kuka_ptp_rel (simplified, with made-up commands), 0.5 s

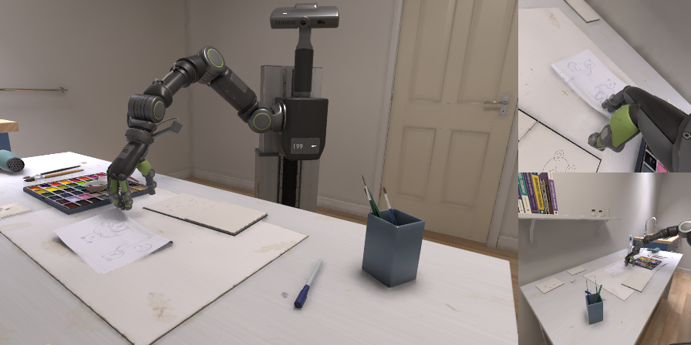R joints 169 43 -32 85 -38 -40 22, 426 -513 61, -12 22 -97, 68 -70 -24, 57, tips 16 13 113, 24 84 113, 6 88 114, -11 88 111, -28 87 96. Torso joints 610. Camera 1197 -370 317, -95 18 -25, 18 98 2

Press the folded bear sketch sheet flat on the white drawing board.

PTP_REL {A1 -4.19, A2 -1.80, A3 -2.36, A4 1.69, A5 6.22, A6 5.46, A7 -2.99}
GRIP(57.4)
SET_torso({t1 -0.9})
